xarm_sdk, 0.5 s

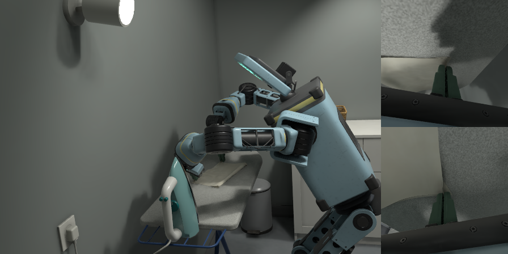R 473 -167 903, -6 -20 -98, 96 -27 -1, 1. L 539 108 907, 4 -65 -76, 91 -28 29, 2. Camera -11 1803 1552, 30 -93 -22, -95 -29 -9
right.set_servo_cartesian([473.1, -166.9, 902.7, -179.7, 11.9, 74.6])
right.set_gripper_position(9)
left.set_servo_cartesian([539.0, 108.2, 906.7, 158.9, 35.8, 60.2])
left.set_gripper_position(14)

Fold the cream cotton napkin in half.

right.set_servo_cartesian([476.7, -167.8, 898.9, -180.4, 11.9, 74.7])
right.set_gripper_position(26)
left.set_servo_cartesian([542.0, 106.9, 903.2, 158.9, 35.8, 60.8])
left.set_gripper_position(41)
